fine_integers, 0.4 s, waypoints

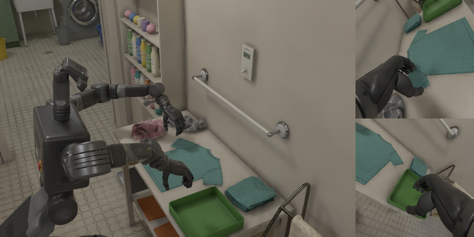R 381 -317 913, 0 0 -100, 100 0 0, 56, tips 15 10 124, 21 81 125, 4 81 125, -12 81 122, -28 83 109. L 580 143 839, 0 0 -100, -44 90 0, 56, tips 15 -10 124, 21 -81 125, 4 -81 125, -12 -81 122, -28 -83 109. Base. Camera -72 -1310 1841, 37 78 -50, 90 -44 -2
38112,-31711,91323,-22198,-22200,11,5567,1523,1026,12445,2061,8103,12542,419,8084,12530,-1227,8136,12163,-2777,8313,10906,57981,14291,83930,7067,-30605,2,5587,1543,-1026,12447,2057,-8107,12541,424,-8119,12527,-1222,-8128,12156,-2766,-8316,10904,0,0,0

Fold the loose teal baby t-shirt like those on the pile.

38096,-31713,91326,-22203,-22205,3,4354,1524,1665,12444,2060,7487,12544,420,7466,12532,-1227,7519,12165,-2779,7721,10905,60181,15048,81788,2895,-31238,-14,4374,1543,-1665,12446,2057,-7491,12542,425,-7502,12529,-1222,-7527,12157,-2770,-7699,10903,7,16,0
